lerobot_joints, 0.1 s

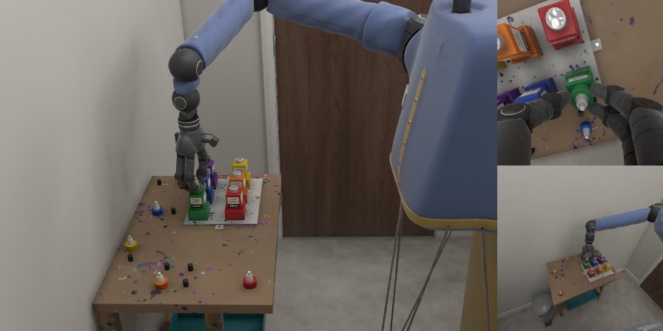R joints 104 34 -111 109 -74 7 95, 724 -151 122, 0 0 -100, 36 93 0, 24, tips 0 -24 176, 15 23 178, -15 23 178. Torso joints 724. Base. Camera 412 1325 946, 9 -88 -46, -100 -7 -6
{"j1.pos": 104.0, "j2.pos": 34.2, "j3.pos": -110.9, "j4.pos": 108.6, "j5.pos": -74.2, "j6.pos": 6.9, "j7.pos": 94.7, "grip.pos": 16, "thumb_x.pos": 0.0, "thumb_y.pos": -23.9, "thumb_z.pos": 176.2, "index_x.pos": 15.2, "index_y.pos": 22.8, "index_z.pos": 177.9, "middle_x.pos": -15.2, "middle_y.pos": 23.1, "middle_z.pos": 177.7, "t1.pos": 723.5, "forward.pos": 0.0, "left.pos": 0.0, "turn_left.pos": 0.0}

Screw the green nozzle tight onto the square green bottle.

{"j1.pos": 102.2, "j2.pos": 34.5, "j3.pos": -109.0, "j4.pos": 108.4, "j5.pos": -75.4, "j6.pos": 5.8, "j7.pos": 118.9, "grip.pos": 6, "thumb_x.pos": 0.0, "thumb_y.pos": -10.7, "thumb_z.pos": 171.7, "index_x.pos": 15.2, "index_y.pos": 13.2, "index_z.pos": 175.3, "middle_x.pos": -15.2, "middle_y.pos": 13.5, "middle_z.pos": 175.1, "t1.pos": 724.4, "forward.pos": 0.0, "left.pos": 0.1, "turn_left.pos": 0.0}
